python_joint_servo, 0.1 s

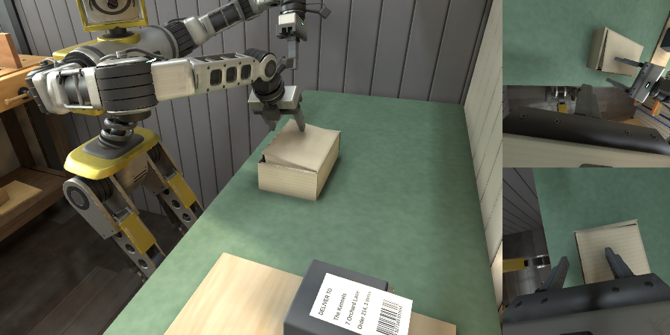R joints 103 19 -101 94 -75 52 -21, 460 70 96, 12 50 -86, 99 0 14, 68. L joints 119 67 -98 108 -62 80 45, 421 228 201, 17 -42 -89, -1 -91 42, 0. Torso joints 352. Base. Camera 751 -729 492, -38 77 -52, 91 42 -4
right.servo_j([1.802, 0.336, -1.767, 1.635, -1.309, 0.899, -0.369])
right.gripper.move(0.068)
left.servo_j([2.082, 1.169, -1.708, 1.888, -1.076, 1.398, 0.784])
left.gripper.move(0.000)
torso.move(0.352)
base.move(0.000, 0.000, 0.000)

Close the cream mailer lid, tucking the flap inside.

right.servo_j([1.777, 0.336, -1.791, 1.646, -1.323, 0.871, -0.361])
left.servo_j([2.083, 1.167, -1.707, 1.886, -1.075, 1.400, 0.784])
